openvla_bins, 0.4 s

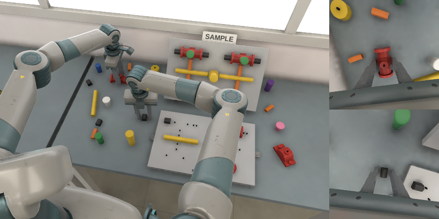R -89 31 1130, 3 56 83, 100 3 -5, 37. L -218 -158 1252, 2 56 83, -17 82 -55, 51. Base. Camera 964, -2 -56 -83

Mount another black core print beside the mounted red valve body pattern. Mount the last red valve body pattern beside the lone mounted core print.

129 128 128 129 127 129 1 128 128 128 127 128 128 21 128 128 128
